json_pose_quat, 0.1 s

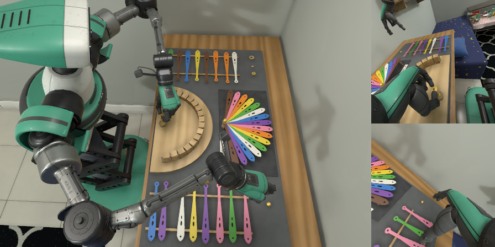R 647 -311 984, -1 0 -100, 100 3 -1, 96, tips 15 -12 123, 23 106 124, 6 106 125, -10 40 66, -21 39 60. L 352 3 883, -26 -15 -96, -50 87 0, 4, tips 18 -32 107, 18 -59 109, 7 -44 68, -10 -41 60, -21 -40 54. Base. Camera 476 -571 1768, -3 52 -85, 100 4 -1
{"right": {"position": [0.647, -0.311, 0.984], "rotation": [0.002, -0.697, -0.717, 0.004], "gripper": 0.096, "thumb": [0.015, -0.012, 0.123], "index": [0.023, 0.106, 0.124], "middle": [0.006, 0.106, 0.125], "ring": [-0.010, 0.040, 0.066], "little": [-0.021, 0.039, 0.060]}, "left": {"position": [0.352, 0.003, 0.883], "rotation": [0.144, 0.256, -0.955, 0.038], "gripper": 0.004, "thumb": [0.018, -0.032, 0.107], "index": [0.018, -0.059, 0.109], "middle": [0.007, -0.044, 0.068], "ring": [-0.010, -0.041, 0.060], "little": [-0.021, -0.040, 0.054]}, "base": [0.000, 0.000, 0.000]}

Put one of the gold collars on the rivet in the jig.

{"left": {"position": [0.352, 0.002, 0.876], "gripper": 0.000, "thumb": [0.018, -0.034, 0.106], "index": [0.019, -0.055, 0.107]}}
